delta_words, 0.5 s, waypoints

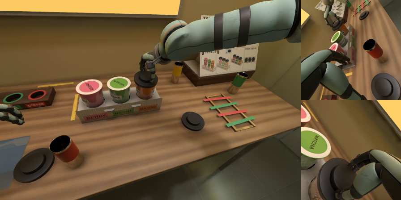R 5 265 419, -7 99 12, -51 -14 85, 49, tips 13 4 104, 18 67 105, 3 65 105. L -324 256 136, 0 100 0, -69 0 -73, 81, tips 13 14 101, 18 -92 102, 4 -93 104. Base. Head -17 31. Camera 429, 5 69 72, 100 -7 0

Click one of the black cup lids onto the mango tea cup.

R left 4 down 6 away 9 tipnear 3 tipright 2 close 14t500506500i500497500m500497499 L right 0t500500500m500500500 B500500500
